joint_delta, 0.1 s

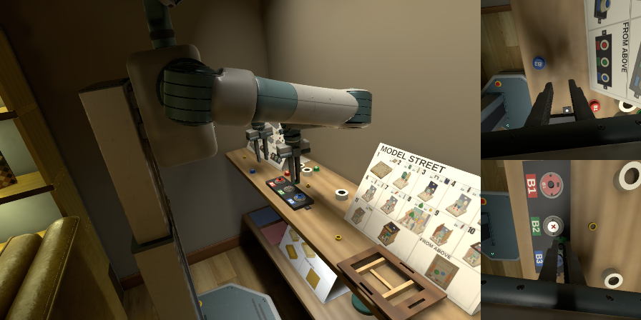R joints 74 -2 -108 92 73 -74 15, 464 127 80, 0 -1 -100, 99 -10 0, 11. L joints 52 71 -83 121 -117 72 -29, 420 399 83, 0 0 -100, 99 12 0, 31. Torso joints 831. Base. Camera 21 -786 652, 21 89 -41, 95 -29 -14

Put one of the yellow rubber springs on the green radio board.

R474464496470482504524489 L489582500448544435295500 B500500500
